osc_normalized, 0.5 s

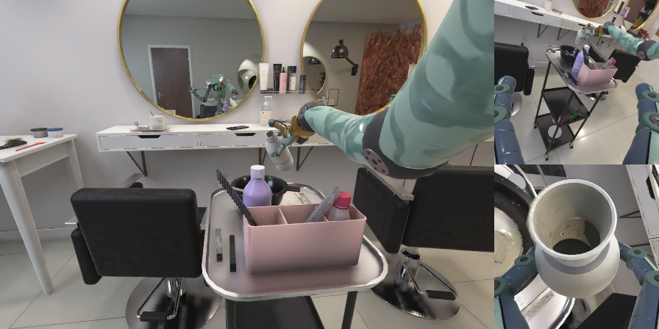R 417 -620 1000, 75 -36 -55, 19 -69 70, 49, tips 0 -30 96, 0 30 97. L 332 114 1131, 20 -98 -7, -94 -21 27, 83, tips 0 50 96, 0 -49 97. Camera 89 -75 1154, 59 -74 -32, -78 -62 0

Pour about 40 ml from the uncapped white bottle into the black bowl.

[-0.250, 0.269, 0.115, 0.541, 0.004, 0.117, 0.17, 0.000, 0.000, 0.000, 0.000, 0.000, 0.000, 0.000, 0.000, 0.000, 0.000, 0.000, 0.000, -1.00, 0.000, 0.000, 0.000, 0.000, 0.000, 0.000]
